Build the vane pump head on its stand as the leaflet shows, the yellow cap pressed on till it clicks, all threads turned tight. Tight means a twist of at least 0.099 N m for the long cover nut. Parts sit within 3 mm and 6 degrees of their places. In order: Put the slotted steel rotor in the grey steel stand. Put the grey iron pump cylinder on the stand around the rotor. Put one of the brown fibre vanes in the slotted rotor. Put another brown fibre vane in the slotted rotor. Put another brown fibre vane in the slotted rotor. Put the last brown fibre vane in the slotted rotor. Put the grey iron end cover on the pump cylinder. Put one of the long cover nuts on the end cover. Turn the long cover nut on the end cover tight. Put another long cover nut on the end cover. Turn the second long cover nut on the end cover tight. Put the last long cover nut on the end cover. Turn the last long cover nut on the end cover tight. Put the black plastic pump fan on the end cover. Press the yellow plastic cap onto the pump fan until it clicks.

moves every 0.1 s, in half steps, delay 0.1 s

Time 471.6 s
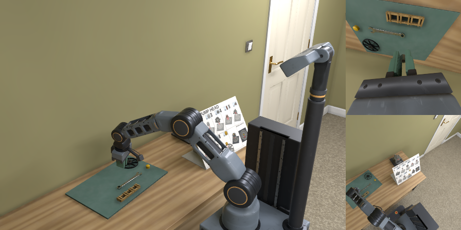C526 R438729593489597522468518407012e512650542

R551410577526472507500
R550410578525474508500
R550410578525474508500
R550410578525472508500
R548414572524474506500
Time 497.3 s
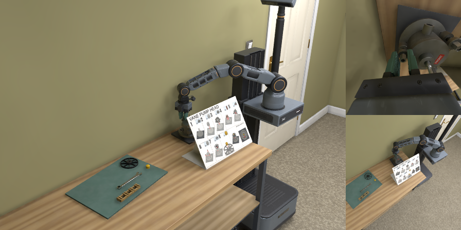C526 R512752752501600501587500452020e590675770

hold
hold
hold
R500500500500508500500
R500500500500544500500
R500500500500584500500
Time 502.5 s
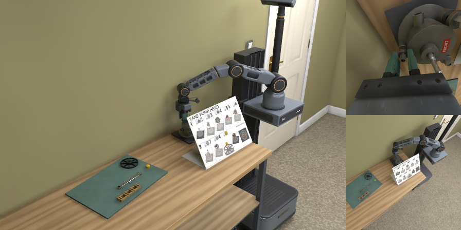C526 R512752752501600501566500425021e590675769

R501500501500406500500
R500500500500442500500
R500498500500480500500
hold
R501500499500500500479
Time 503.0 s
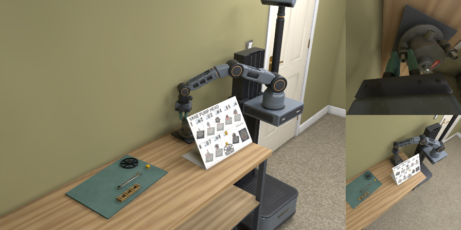C526 R512752752501600500596500470021e590675770

hold
hold
hold
hold
hold
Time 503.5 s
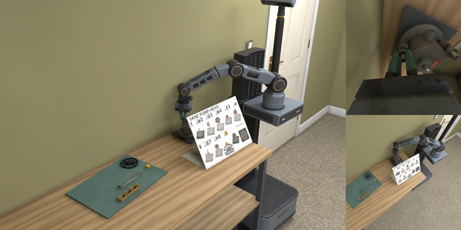C526 R512752752500600500596500470014e590675770

R500500500500508500500
R500500500500542500500
R500500500500578500500
R500500500500596500500
R501500499500600500500
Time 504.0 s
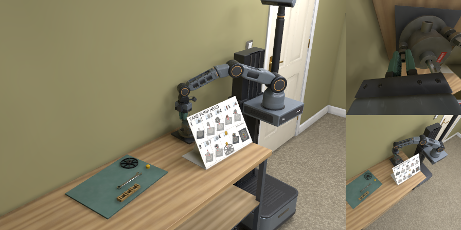C526 R512752752501600501577500436014e590675770

R501500499500602500500
R501500499500602500500
R501498499499600501500
R501498499499600501500
R501498499500600500500
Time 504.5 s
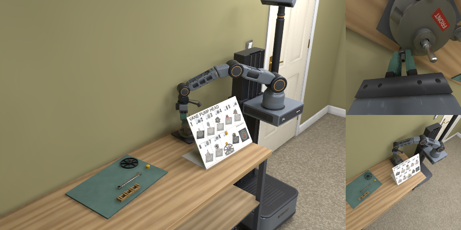C526 R512752752501600501484501401014e590675770

R501498499500600500500
R501498499499600501500
R501498499499602501500
R501498499500602500500
R500498497500600500500
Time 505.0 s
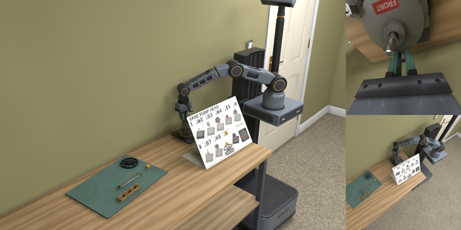C526 R512752752501600501410501456014e590675770

R500498497499600501500
R500498497499600501500
R500498497500600500500
R500498497500600500500
R500498497499600501500
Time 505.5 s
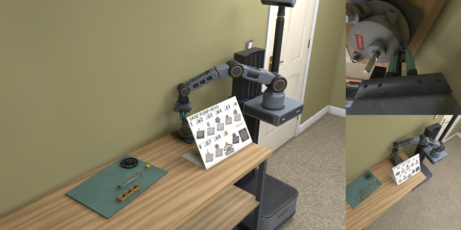C526 R512752752501600501407501537014e590675770

R500498497500594503500
R500498497500560500500
R500498497500522500500
hold
hold
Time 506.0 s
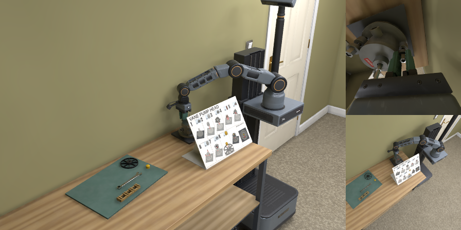C526 R512752752501600501441500581014e590675770

R500498497500498500510
R499498499500498500507
hold
R499500499
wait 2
R500500500500492500500
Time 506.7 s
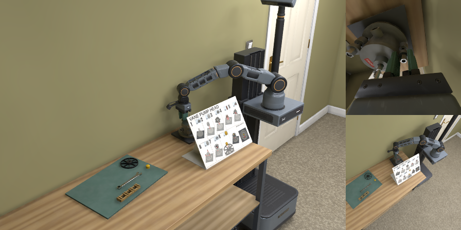C526 R512752752501600501440500580021e590675769

R501500499500456500500
R501500499500418500500
R500498500500398500500
R499498501500394500500
R500500500500394500500
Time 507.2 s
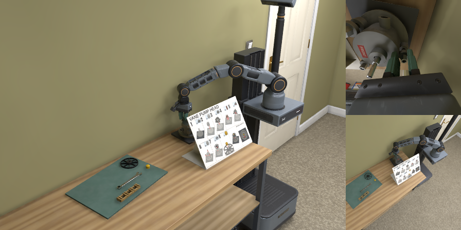C526 R512752752501600501405501531021e590675769

R500500500500394500500
R500500500500394500500
R500500500500396500500
R501500501501396499500
R500498500501394499500
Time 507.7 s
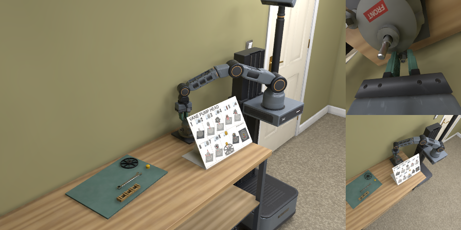C526 R512752752500600501416501446021e590675769

R500500500500394500500
R500500500500394500500
R500500500500394500500
R500500500501394499500
R500500500501394499500
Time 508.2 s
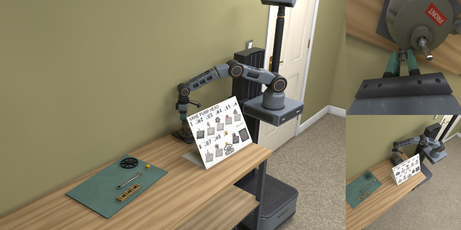C526 R512752752500600500499500400021e590675770

R500500500500394500500
R500500500500394500500
R500500500501402499500
R501500499501440499500
R501500499500478500500
